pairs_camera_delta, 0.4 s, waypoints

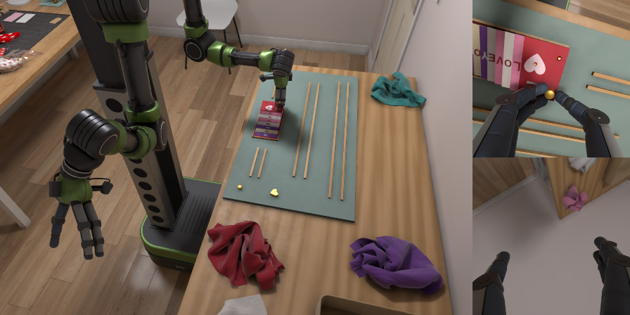R -332 179 705, 0 100 -2, 82 -2 -58, 126, tips 0 -75 146, 12 74 147, -12 74 147. L 181 -237 1434, 5 67 74, 8 -74 66, 9, tips 0 14 145, 12 -13 147, -12 -13 146. Base. Camera 985, -4 -67 -74

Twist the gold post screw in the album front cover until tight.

R: position x=-1 y=+0 z=+0 | L: position x=+0 y=+1 z=+1 rotation rx=+0.1 ry=-0.3 rz=+0.1 grip=-9 thumb thumb_x=+0 thumb_y=-5 thumb_z=-1 index index_x=+0 index_y=+5 index_z=-2 middle middle_x=+0 middle_y=+3 middle_z=+0 | base forward=+0 left=+0 turn_left=+0.0
